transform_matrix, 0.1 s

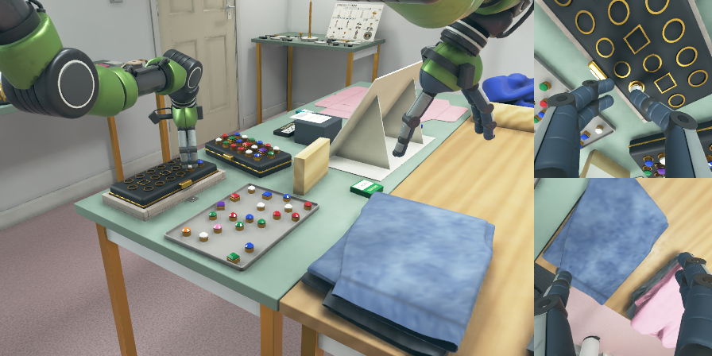R 723 -21 261, 19 6 -98, 91 -39 15, 126, tips 0 -75 146, 12 74 147, -12 74 147. L 531 535 81, -3 -10 -99, 42 90 -11, 19, tips 0 17 145, 12 -19 147, -12 -19 147. Camera 108 -409 503, 52 74 -42, 82 -57 -1
right matrix: 0.374 0.909 0.185 0.723 0.919 -0.390 0.058 -0.021 0.125 0.149 -0.981 0.261; gripper: 0.126; thumb: 0.000 -0.075 0.146; index: 0.012 0.074 0.147; middle: -0.012 0.074 0.147
left matrix: -0.908 0.418 -0.035 0.531 0.419 0.902 -0.100 0.535 -0.011 -0.106 -0.994 0.081; gripper: 0.019; thumb: 0.000 0.017 0.145; index: 0.012 -0.019 0.147; middle: -0.012 -0.019 0.147

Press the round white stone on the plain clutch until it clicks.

right matrix: 0.374 0.909 0.185 0.722 0.919 -0.390 0.058 -0.021 0.125 0.148 -0.981 0.261
left matrix: -0.908 0.418 -0.040 0.528 0.420 0.901 -0.107 0.532 -0.009 -0.114 -0.993 0.066; gripper: 0.021; thumb: 0.000 0.019 0.146
